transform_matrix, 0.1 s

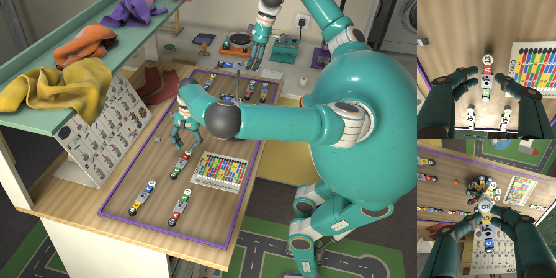R 375 -37 309, 18 12 -98, -26 96 7, 12, tips 0 -15 145, 12 14 146, -12 14 146. L 547 173 65, 6 8 -99, -100 8 -5, 29, tips 0 24 146, 12 -22 147, -12 -23 147. Base. Camera 185 1049 930, 23 -72 -66, -95 -30 0
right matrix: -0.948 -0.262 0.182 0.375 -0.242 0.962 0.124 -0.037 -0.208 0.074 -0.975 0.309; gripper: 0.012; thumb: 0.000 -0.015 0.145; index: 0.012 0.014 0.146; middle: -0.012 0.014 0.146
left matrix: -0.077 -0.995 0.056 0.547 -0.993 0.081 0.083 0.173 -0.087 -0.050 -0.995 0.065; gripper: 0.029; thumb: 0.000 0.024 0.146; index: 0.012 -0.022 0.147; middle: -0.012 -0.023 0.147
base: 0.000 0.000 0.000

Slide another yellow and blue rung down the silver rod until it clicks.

right matrix: -0.961 -0.256 0.100 0.376 -0.246 0.964 0.098 -0.036 -0.122 0.070 -0.990 0.307; gripper: 0.000; thumb: 0.000 0.005 0.135; index: 0.012 -0.004 0.138; middle: -0.012 -0.004 0.138
left index: 0.012 -0.023 0.147; middle: -0.012 -0.022 0.146
